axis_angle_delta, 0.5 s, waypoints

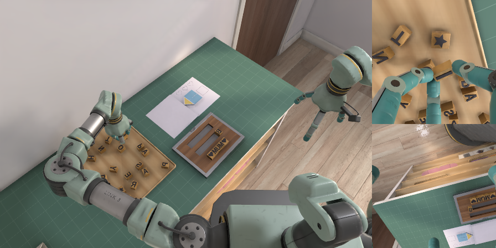R 423 -180 307, 0 0 -100, 0 100 0, 142, tips 0 -82 147, 71 41 147, -71 41 147. L 474 494 73, 2 3 -100, 80 -60 0, 19, tips 0 34 146, 8 -5 147, -7 -5 147. Base. Camera -81 235 1046, 54 0 -84, 1 -100 1

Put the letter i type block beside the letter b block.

right position: 0.0 0.0 0.0; rotation: 0.67 -0.74 0.04 0.1
left position: 1.9 -17.7 0.0; rotation: 0.01 -0.08 1.00 37.3; gripper: 0.4; thumb: 0.0 -0.8 -0.2; index: -0.4 0.5 -0.3; middle: 0.4 0.5 -0.3
base: 0.0 0.0 0.0
